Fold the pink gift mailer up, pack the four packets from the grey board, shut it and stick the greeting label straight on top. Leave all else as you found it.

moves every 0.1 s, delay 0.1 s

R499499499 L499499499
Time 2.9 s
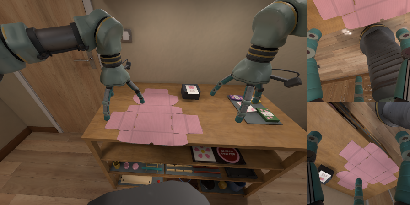C539 R568566334500600500401500484142t500418647i571541647m429541647e609497277 L466573342500600500599500516142t500582647i571459647m429459647e408521301 E490538

B504501496
B513504485
B526507470
R498499502 L498501502 B538510457
B546512449
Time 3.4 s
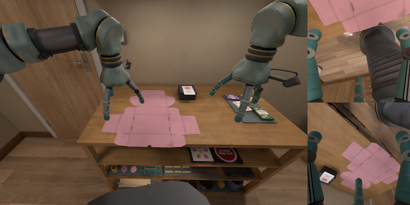C538 R568566335500600500401500484142t500418647i571541647m429541647e608497279 L465572343500600500599500516142t500582647i571459647m429459647e408522301 E490538

B547512447
B543511451
B535509460
B523506474
hold
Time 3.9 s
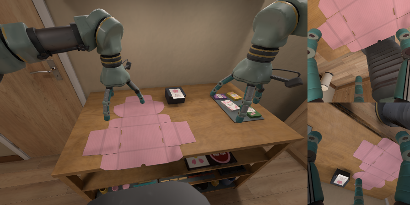C539 R568566333500600499401500484142t500418647i571541647m429541647e610497275 L466573341500600499599500516142t500582647i571459647m429459647e409521297 E491538

hold
R500498496
hold
hold
hold
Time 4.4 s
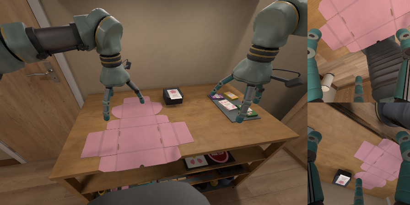C538 R568566334500600500401500483142t500418647i571541647m429541647e609497277 L465572342500600500599500516142t500582647i571459647m429459647e408521302 E490538

hold
hold
hold
E503502
L499499499 E517508
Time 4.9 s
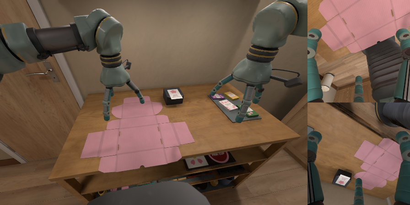C539 R568566334500600500401500484142t500418647i571541647m429541647e609497277 L466573342500600500599500516142t500582647i571459647m429459647e408521301 E490538

R499499500 E534516
E540519
E531515
hold
hold
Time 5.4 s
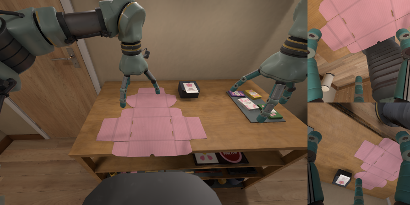C542 R582565323500600500400500498142t500418647i571541647m429541647e614496261 L482571346500600500600500502142t500582647i571459647m429459647e419520313 E499542

hold
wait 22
R500498498
R503498497500502500500
R508499495501504501500
R513499493502506501500
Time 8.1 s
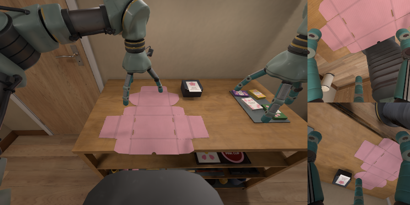C543 R583564322500600500400500499142t500418647i571541647m429541647e615495259 L483571346500600500600500501142t500582647i571459647m429459647e421520315 E499542

R518500491502508502500
R523501489502509503500
R526503486502511504500
R528505484502512504500
R529508482502514505500
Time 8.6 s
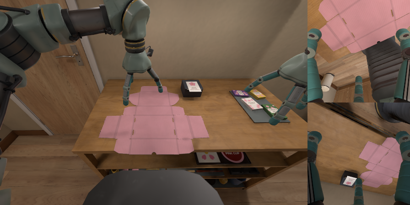C543 R591565319496600502401496510142t500418647i571541647m429541647e621499253 L483571346500600500600500501142t500582647i571459647m429459647e421520315 E499542

R529512480502515506500e522525472
R528517480502515508500
R525522480501514509500
R520527481501514511500
R514531483500513511500e524548480
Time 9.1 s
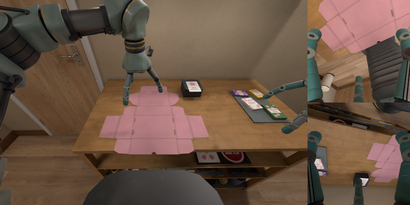C543 R602571312488599507405486529142t500418647i571541647m429541647e630511240 L483571346500600500600500501142t500582647i571459647m429459647e420520315 E499542

R506535486499512512500e523553485
R498538489498509513500e521557492
R490540494498507513500e518560500
R481540498498505513500e515562507
R472540503497502513500e512563516
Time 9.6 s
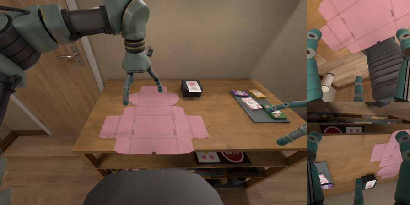C543 R605585307472596509415471543142t500418647i571541647m429541647e639531234 L483571347500600500600500501142t500582647i571459647m429459647e420520315 E499542

R464537507497500512500e509561525
R456534511497497511500
R450529514497494509500e499555542
R444524516497492507500e495549550
R441519517498490504500e490541555
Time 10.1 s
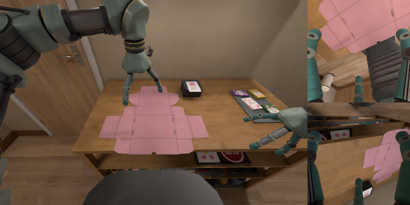C543 R591600310457590505420459544142t500418647i571541647m429541647e642554242 L483571347500600500600500501142t500582647i571459647m429459647e420520315 E499542

R439514517499489502500e485532560
R438508516500487499500e482523562
R441504514500487497500e479512562
R444500511501487495500e476503561
R448498509502487493500e474494559
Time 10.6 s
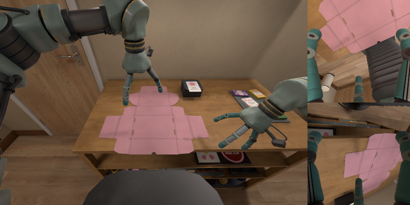C543 R567606317454589496415458533142t500418647i571541647m429541647e637567264 L483571346500600500600500501142t500582647i571459647m429459647e420520315 E499542

R452496508503487491500e474489555
R457494506504488490500e471485552
R462493505505489489500e470480548
R468493504505490489500e471477542
R473494503505491489500e473475537
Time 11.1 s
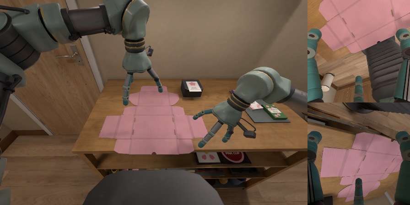C543 R549605320466594492407468516142t500418647i571541647m429541647e626563286 L483571346500600500600500501142t500582647i571459647m429459647e421520314 E499542

R478493503505493489500e474474531
R482493502505494489500e475473527
R485493502505495490500e479477522
R488494501505495491500e481479518
R491495501504496493500e484484514
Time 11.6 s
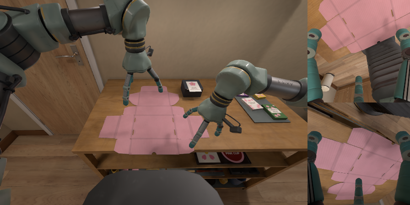C543 R541603322481598496402482505142t500418647i571541647m429541647e617552298 L483571346500600500600500501142t500582647i571459647m429459647e421520314 E499542

R494496501503497494500e486485511
R496497500502499496500
R497497500
R498498499501500499500
hold
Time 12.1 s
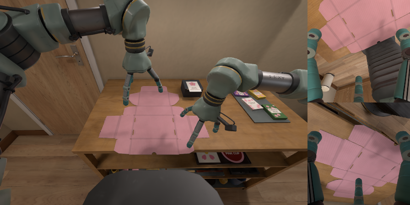C543 R539602323489599500401489500142t500418647i571541647m429541647e612547302 L483571346500600500600500501142t500582647i571459647m429459647e421520314 E499542

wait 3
R499498498
hold
hold
R499501498t500507500i494496500m506496500 L497504497500492500500t500492500i493504500m507504500
R499504498t500512500i490494500m510494500 L494509494500484500500t500488500i489506500m511506500
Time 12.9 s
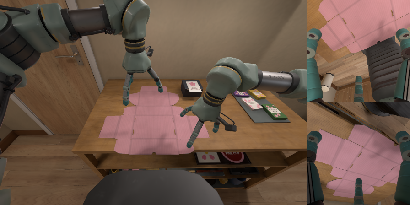C543 R539602323489599500401489500142t500418647i571541647m429541647e612546302 L483571346500600500600500501142t500582647i571459647m429459647e421520314 E499542

R499507498t500511500i490494500m510494500 L492513493499477499500t500489500i490506500m510506500
R499508499t500509499i491495499m509495499 L491515492499475499500t500491500i491505500m509505500
R499509499t500506500i491495500m509495500 L491515492499474499500t500494500i490506500m510506500
R499509499t500505500i490495500m510495500 L491515492500474499500t500495500i490506500m510506500
R499509499t500506500i490494500m510494500 L491515491500474499500t500495500i491506500m509505500
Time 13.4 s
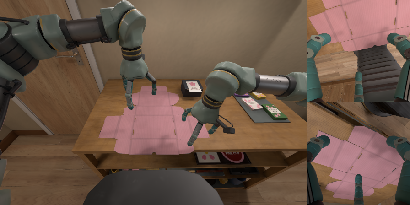C543 R539605322489599500401489500114t500434647i555532647m445532647e612548302 L481577344501600499595499531112t500566647i555468647m445468647e417524315 E499542

R499508499t500507500i490494500m510494500 L491514492500474499500t500493500i490506500m510506500
R499508499t500508500i490494500m510494500 L492515492499474500500t500492500i490506500m510506500
R499508499t500508500i490494500m510494500 L492514492499474500500t500492500i490505500m510506500
R500509499t500508500i490494496m510494496 L492515492499475500500t500492499i490506495m510506495
R500509499t500508500i490494492m510494492 L491515492499475499500t500492500i490506491m510506491
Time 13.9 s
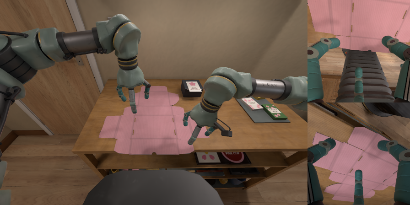C543 R539609322489599500401489500084t500444647i541523647m459523647e612551302 L478583341502600499578499562084t500556647i541477647m459477647e412530316 E499542

R500509498t500509500i489494488m511494488 L491515492500475499500t500491500i489506488m511506488
R499508498t500510497i496498494m504498494 L491515491499474499500t500489497i496502494m504502494
R499508498t500512492i497498494m503498494 L492514491499474499500t500488492i496502494m504502494
R499508499t500512489i498499496m502499496 L492515492499474499500t500488489
R500508499t500510490i499500500m501500500 L492515492500474499500t500490490i499500499m500500499
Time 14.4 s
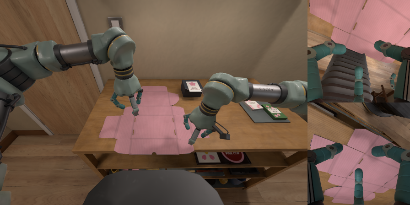C543 R539613322489599500401489500056t500460642i530517635m470517635e612553303 L475589338504600499552499585055t500540642i529483635m471483635e407536315 E499542

R500508499t500510497i492495496m508495496 L492515492500474500500t500490497i492504496m508505496
R500509499t500498503i499500499m501500499 L491514492500474500500t500502503i500500499m500500499
R499509499t500499500i500500498m500500498 L492515491499474500500t500501500m500500499e491520499
R499509499t500499497 L491515492499474499500t500502497e490521498
R499508499 L492515492499474499500t500499496e490523498
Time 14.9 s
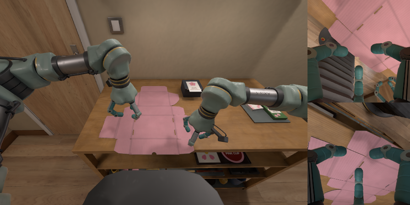C543 R539617322489599500401489500048t500466637i527515633m473515633e612555303 L472596336504600500519500598047t500533637i527484632m473485632e403543315 E499542

R500508498 L492515492499475499500
R500508498t500500498 L492515492499475499500t500499498
R500509498 L492515492498474500500
R500509499t500500499 L492514492498474500500
R500509499 L492514492498474500500
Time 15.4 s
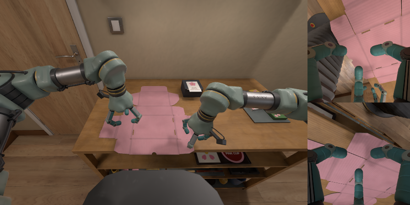C543 R539620322489599500401489500049t500468633i528516633m472516633e613558303 L469602333506600500483501599048t500532633i528484632m472484633e399551313 E499542

R500508499 L491515492498474499500
R499508499 L491515492498474499500
R499508499 L492515492498475499500
R499508499 L492515492498475499500
R500508499 L492514492498475499500
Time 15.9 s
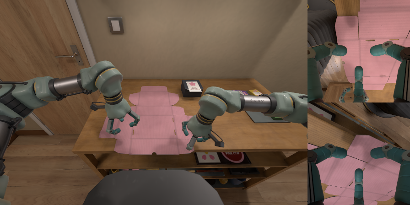C543 R539624322489599500401489500048t500468633i528516633m472516633e612560303 L465608330507600499450504587047t500532632i528484632m472484633e395558311 E499542

R500506499 L492515492498474499500
L492515492498474500500
L492515492498474500500
L492515492498475500500
L492514492498474499500
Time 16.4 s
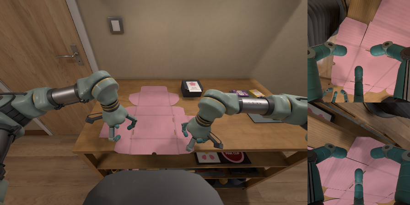C543 R539626322489599500401489500048t500468633i528516633m472516633e612562303 L462615327508600499423507564048t500532632i528484632m472484633e391566309 E499542

L492515492498474499500
L492515492498474499500
L492515492498475499500
L492515492498475500500
L492514492498475500500
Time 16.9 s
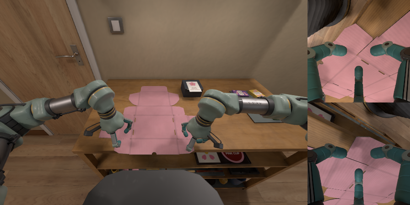C543 R539626322489599500401489500048t500468633i528516633m472516633e612562303 L459621325510600499406510533048t500532632i528484632m472484633e388573305 E499542

L492515492498474500500
L493514492499475499500
L494510494499482499500
hold
hold
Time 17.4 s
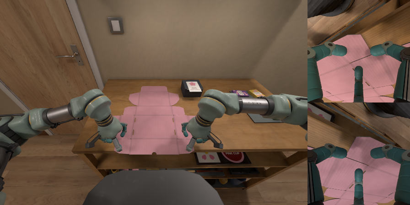C543 R539626322489599500401489500048t500468633i528516633m472516633e612562303 L456627322511599500401511502048t500532632i528484632m472484633e385580300 E499542

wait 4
R501499499 L500498498
hold
hold
L500498499
hold
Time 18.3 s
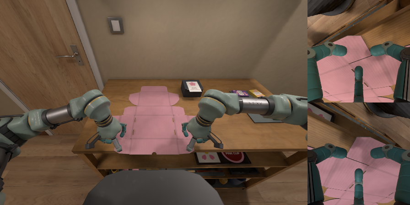C543 R539626322489599500401489500048t500468633i528516633m472516633e613562302 L456627322511599500401511500048t500532632i528484632m472484633e385581300 E499542

hold
R498508499 L501507499
R497516499 L502516499
R496522498 L503522499
R496520498 L503520499
R495513499 L505513499
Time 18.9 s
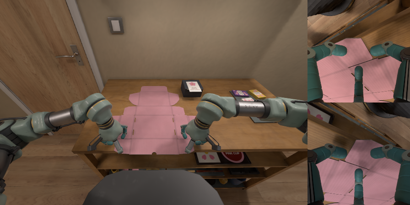C543 R538631322489599500401489500048t500468633i528516633m472516633e612564303 L457631322511599500401511500048t500532632i528484632m472484633e385583299 E499542

R494506499 L506506499
R492500499e492497507 L508501499
R492497499e492496507 L508498499
Re494497505
hold
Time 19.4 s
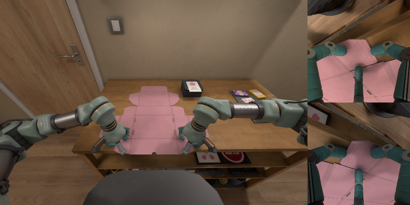C543 R536634322490599500401490500049t500467633i528516633m472516633e610566305 L459634322511599500401511500048t500533633i528484632m472484633e387585300 E499542

L502498499t500498500
Rt500503499
Rt500504499 Lt500497499
Lt500496499
R498495499t500505499 L502495499
R497486499 L503486499t500495499
R494477499500499501500t500506498 L506477499500500499500
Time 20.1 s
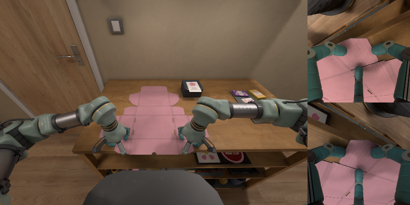C543 R536633322490599500401490500050t500465634i528516633m472516633e609566305 L460634322510599500401510500049t500534633i528484632m472484633e388585300 E499542

R489469499500499503500 L511469499500500497500
R484466499500499507500t500507498 L515466499500500493500t500493498
R480466499500500512500 L519467499501501488500
R477471499500500517500t500509498 L523470499500501483500t500491498
R475476499500500522500t500510498 L525476499500501478500t500490498
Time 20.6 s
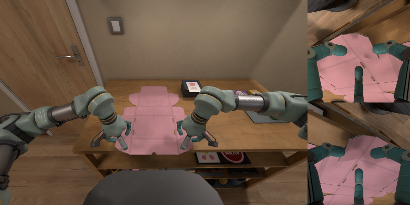C543 R532622322483599500401483500051t500464634i528516633m472516633e609562306 L464622322517598500402517500050t500536634i528484632m472484633e389581303 E499542

R472485499500499523500t500509499 L528484499500500477500t500490499
R469493499500499523500 L531493499500500477500
R467502499500500517500t500500503 L533502499500500483500t500499503
R466510499500500510500t500496505 L535510499t500504505
R466518499500500503500t500493506 L534518499500500497500t500508506
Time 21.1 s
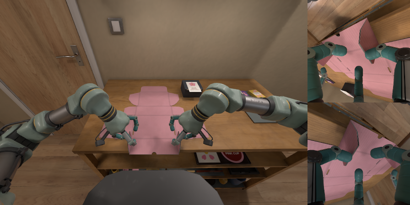C543 R520616323458591500409458500043t500476630i528516633m472516633e612567303 L475617322543590500410543500042t500523630i528484632m472484633e389589300 E499542

R468521499500500498500t500495502e471513521 L532522499500500502500t500505502
R472525498500500495500t500495501e470511521 L528525499500500505500t500504501
R476528498500500494500e470511519 L524529498500500506500t500504500
R482526498500500494500t500496500e474510515 L517525498500500505500
L510517499t500503500
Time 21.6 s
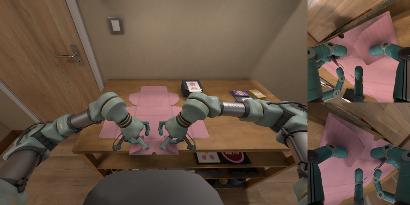C543 R508626322461592500408461500048t500469634i528516633m472516633e602573309 L487626322540592499408540500047t500531634i528484632m472484633e399595304 E499542

R498502499501500499500 L501502499t500503501
R507486499501500503500t500499501 L493486499501500497500t500502501
R519474499501500506500 L481474499501500495500
R533468499500500506500 L468468499501500494500
R542463499500500505500 L458463499500500495500
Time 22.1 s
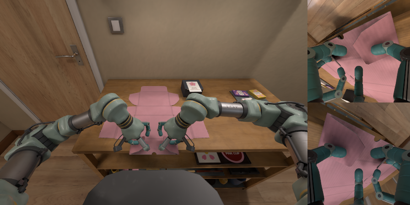C543 R510624322460591500409460500049t500467634i528516633m472516633e601573310 L486625322541591500409541500049t500533634i528484632m472484633e400595304 E499542

R545457500t500501499 L455457500t500499499
R544460508500500499500 L455460508500500501500
R542471523500500493500t500501498 L458471523500500507500t500498498
R539489538500500488500t500501499 L461488538500500512500t500499499
R536503550499500484500 L464503550499500516500
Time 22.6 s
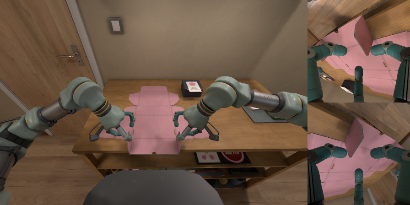C543 R527611326460592501408460500049t500468633i528516633m472516633e615564300 L469611326540591500409540500048t500532633i528484632m472484633e386586300 E499542

R530513557499500483500e480482519 L469513557500500517500e505479513
R525518560500500484500e473486524 L475519560500500516500e520479522
R517521561501500486500 L482522562501500514500
R511523562501500489500 L489523563500500511500
R505525563501500491500 L495524563501500509500
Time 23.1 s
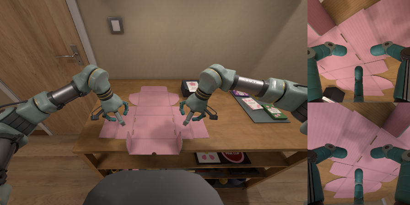C543 R538617349479598499402479500048t500468633i528516633m472516633e609557306 L457617348521598499402521500048t500532633i528484632m472484633e390575305 E499542

R502526563501500493500 L498525562501500507500
R500524557501500494500 L500524557501500506500
R499520548501500495500 L500520549501500505500
R499514534501500496500 L501514535501500504500
R499507519 L501507519
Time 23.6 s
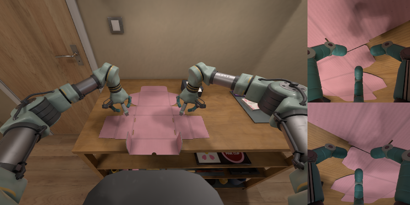C543 R539627371488599499401488500048t500468633i528516633m472516633e592559316 L456627371512599499401512501048t500532633i528484632m472484633e405573315 E499542

R500502507
hold
R500499499
hold
hold
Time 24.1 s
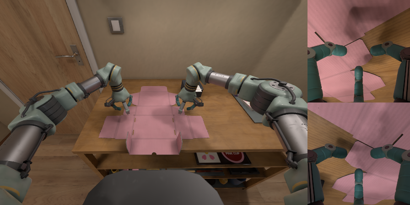C543 R539628375490599500401490499048t500468633i528516633m472516633e587560318 L456628375511599500401511501048t500532633i528484632m472484633e410572317 E499542

R498507499 L502508499
R496515499 L504515499
R494518499 L506518499
R493515499 L507514499
R492507499 L508507499
R491500499 L508501498
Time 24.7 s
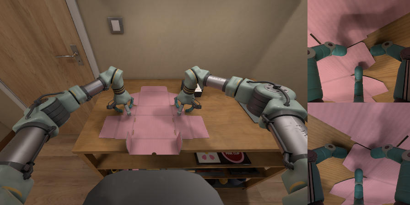C543 R538633375490599500401490500048t500468633i528516633m472516633e585563319 L458633375511599499401511501048t500532633i528484632m472484633e411575317 E499542

L507498498
hold
hold
R498499498
Rt500503499 Lt500497499
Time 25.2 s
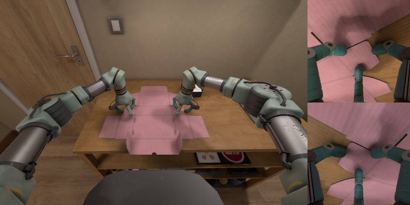C543 R536634376490600500400490500050t500466633i528516633m472516633e584564319 L460634375510599500401510500049t500534633i528484632m472484633e413576317 E499542

Lt500496499
R498494498t500504499 L502494499
R497486498 L503486499t500495499
R494477498500500502500t500505498 L506477499500500499500
R489469499500500504500 L511469498500500496500
R484466498500500508500t500506498 L516466498500500492500t500494498
R479466498500500512500t500507498 L521466498500500488500
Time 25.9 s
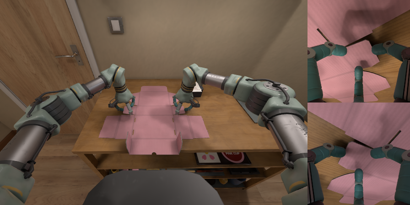C543 R535629375489599500401489500050t500465634i528516633m472516633e585561319 L460629375511599500401511500050t500535634i528484632m472484633e413573318 E499542

R476469498500500517500t500508498 L524470498500500483500t500492498
R474476498500499521500 L527475498500500479500
R471484498499499523500t500508499 L529484498500500477500t500492499
R469493498499499522500t500504501 L532493498500500478500
R467502498499500517500t500500503 L533503498500500483500t500499503
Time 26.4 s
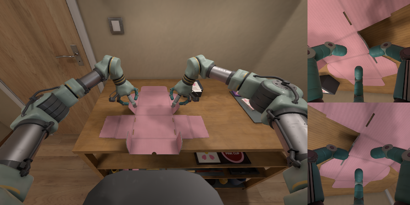C543 R526617376469595501405469499045t500472630i528516633m472516633e587560319 L469617376531595500405531500045t500528630i528484632m472484633e411572318 E499542

R466511498t500496505 L535511498t500503504
R466519498500500503500 L534519498500500497500t500507506
R468522499500500498500t500496503 L532521499500500502500t500505502
R471524498500500495500t500497501 L528524498500500505500t500504501
R476528497500500494500t500497501 L524528498500500506500t500504501
